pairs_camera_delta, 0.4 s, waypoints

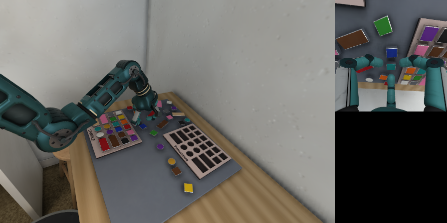R -115 35 680, -25 70 67, -96 -8 -26, 40, tips 0 -28 136, 25 14 136, -25 14 136. Base. Camera 476, 12 -81 -58

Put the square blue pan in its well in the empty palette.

position x=+2 y=+14 z=-1 rotation rx=+0.4 ry=-2.1 rz=-1.5 grip=+1 thumb thumb_x=+0 thumb_y=+0 thumb_z=+0 index index_x=+0 index_y=+0 index_z=+0 middle middle_x=+0 middle_y=+0 middle_z=+0 | base forward=+0 left=+0 turn_left=+0.0
